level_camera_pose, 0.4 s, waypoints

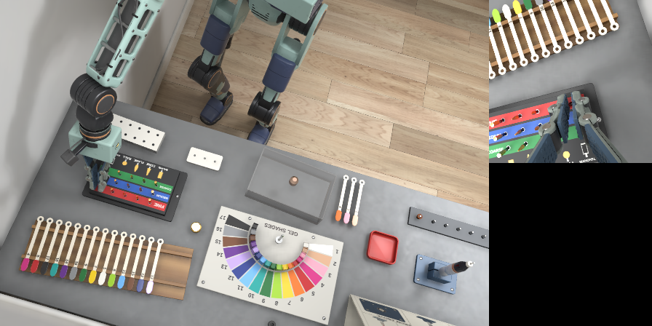R -229 1092 369, -10 94 -32, -96 -1 27, 7. Base. Camera 1161, 11 92 37, 99 -11 0
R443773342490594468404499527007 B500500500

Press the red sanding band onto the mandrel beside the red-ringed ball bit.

R443774342490594468404499527000
